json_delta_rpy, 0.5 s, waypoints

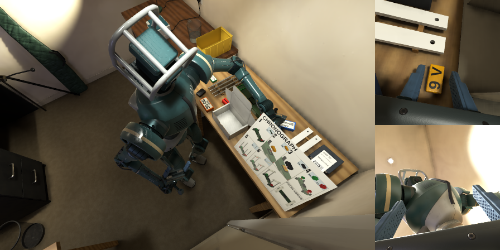R 148 -188 1000, 23 53 82, 46 68 -57, 110. L 542 259 860, 61 -36 -70, -50 -86 1, 41. Base. Camera 410 -324 1896, -33 35 -87, 86 49 -13

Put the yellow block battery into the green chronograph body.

{"right": {"position": {"x": 0.1, "y": -0.1, "z": 0.1}}, "left": {"position": {"x": 1.0, "y": -0.4, "z": -14.9}, "rotation": {"roll": 0.1, "pitch": 0.0, "yaw": 0.1}}, "base": {"forward": -0.2, "left": 0.0, "turn_left": 0.0}}
